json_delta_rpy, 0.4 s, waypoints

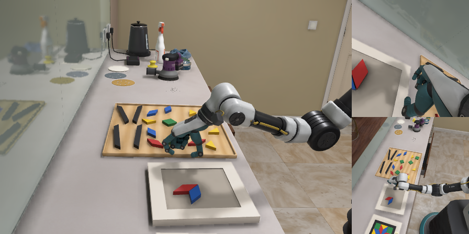R 574 -374 48, 2 0 -100, 89 -45 2, 31, tips 15 15 108, 16 79 108, 6 43 74, -10 40 66, -22 39 59. Base. Camera 925 450 548, -34 -86 -38, -94 34 6

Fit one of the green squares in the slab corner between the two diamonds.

{"arm": {"position": {"x": -24.5, "y": -162.5, "z": -15.6}, "rotation": {"roll": 0.0, "pitch": 1.2, "yaw": -14.5}, "grip": 0.33, "thumb": {"thumb_x": -0.1, "thumb_y": -0.2, "thumb_z": 0.0}, "index": {"index_x": 0.0, "index_y": 0.2, "index_z": 0.0}, "middle": {"middle_x": 0.0, "middle_y": 0.0, "middle_z": 0.1}, "little": {"little_x": 0.1, "little_y": 0.0, "little_z": 0.1}}, "base": {"forward": -0.1, "left": -0.2, "turn_left": 0.0}}
